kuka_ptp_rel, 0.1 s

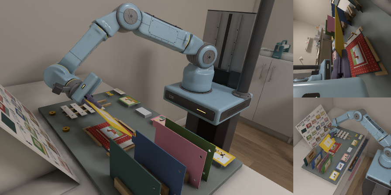R joints 20 64 15 71 15 108 61, 640 42 114, -23 93 -29, 68 -6 -73, 0. Torso joints 504. Base. Camera 902 559 410, -61 -67 -41, -76 65 6

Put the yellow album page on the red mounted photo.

PTP_REL {A1 -0.27, A2 0.77, A3 -1.15, A4 -0.58, A5 -1.56, A6 3.68, A7 3.99}
GRIP(0.1)
